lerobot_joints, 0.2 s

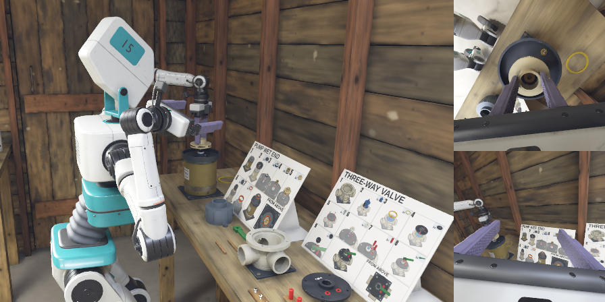R joints 7 63 88 129 -55 91 33, 250 -336 462, 82 56 -7, 51 -79 -33, 128. L joints 143 33 -132 89 -47 86 169, 468 225 248, 0 -1 -100, 75 66 -1, 47. Torso joints 282. Base. Camera -159 -1420 656, 40 88 -25, 91 -41 2
{"right_j1.pos": 7.2, "right_j2.pos": 62.9, "right_j3.pos": 87.9, "right_j4.pos": 129.4, "right_j5.pos": -55.4, "right_j6.pos": 91.5, "right_j7.pos": 32.7, "right_grip.pos": 100, "left_j1.pos": 142.9, "left_j2.pos": 33.0, "left_j3.pos": -132.1, "left_j4.pos": 88.6, "left_j5.pos": -47.3, "left_j6.pos": 86.2, "left_j7.pos": 169.0, "left_grip.pos": 37, "t1.pos": 282.5, "forward.pos": 0.0, "left.pos": 0.0, "turn_left.pos": 0.0}

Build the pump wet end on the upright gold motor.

{"right_j1.pos": 7.2, "right_j2.pos": 62.9, "right_j3.pos": 87.9, "right_j4.pos": 129.4, "right_j5.pos": -55.4, "right_j6.pos": 91.5, "right_j7.pos": 32.7, "right_grip.pos": 100, "left_j1.pos": 142.9, "left_j2.pos": 33.0, "left_j3.pos": -132.1, "left_j4.pos": 88.6, "left_j5.pos": -47.3, "left_j6.pos": 86.2, "left_j7.pos": 169.0, "left_grip.pos": 29, "t1.pos": 282.5, "forward.pos": 0.0, "left.pos": 0.0, "turn_left.pos": 0.0}
